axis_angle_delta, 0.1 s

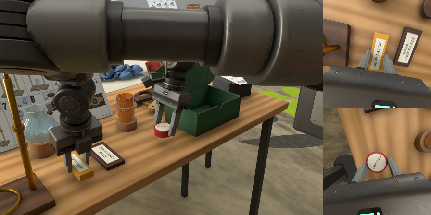R 503 161 55, 1 26 -97, 100 -1 1, 55. L 530 427 41, 26 -2 -97, -4 -100 0, 35. Base. Camera -74 674 476, 68 -60 -42, -66 -75 -1

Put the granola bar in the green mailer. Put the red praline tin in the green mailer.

right position: 0.0 -4.4 3.9; rotation: 0.18 0.94 0.28 0.2; gripper: 5.0
left position: 0.3 -2.0 2.5; rotation: 0.18 -0.07 -0.98 3.6; gripper: 2.9
base: 0.0 0.0 0.0
